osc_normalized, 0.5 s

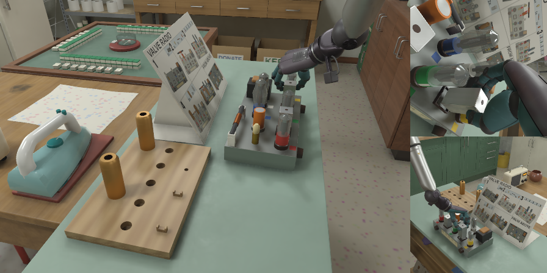R 446 -368 127, -2 -51 -86, 100 -3 0, 28, tips 15 26 124, 24 69 125, 6 69 125, -10 43 56, -22 41 51. Base. Camera 476 513 525, 21 -80 -56, -97 -24 -1

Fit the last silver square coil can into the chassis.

[-0.001, -0.002, -0.058, 0.000, 0.000, 0.000, 0.72, 0.000, 0.000, 0.000, 0.000, 0.000, 0.000, 0.000, 0.000, 0.000, 0.000, 0.000, 0.000, 0.000, 0.000, 0.000, 0.000, 0.000, 0.000]
